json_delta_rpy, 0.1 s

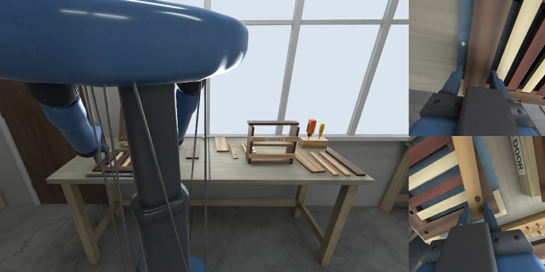R 607 -144 81, 12 13 -98, 72 -69 0, 31. L 621 164 46, 0 0 -100, -50 -86 0, 63. Base. Camera -602 112 648, 80 -46 -38, -50 -87 0

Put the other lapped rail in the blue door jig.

{"right": {"position": {"x": 7.0, "y": 3.9, "z": -5.8}, "rotation": {"roll": 0.0, "pitch": 0.2, "yaw": 3.5}, "grip": 0.00}, "left": {"position": {"x": -5.3, "y": 14.3, "z": 8.4}}}
